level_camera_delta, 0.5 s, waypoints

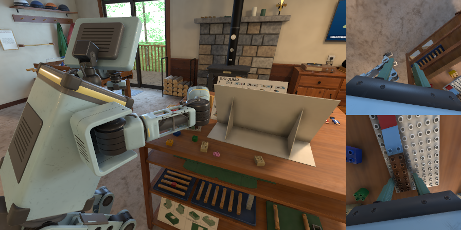R 127 516 944, -1 100 0, 23 0 97, 50. L -354 393 1065, -1 100 1, 98 0 21, 50. Base. Camera 540, 0 43 90, 100 0 0

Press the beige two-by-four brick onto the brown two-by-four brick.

R496469489500511500500 L500500500 B500500500
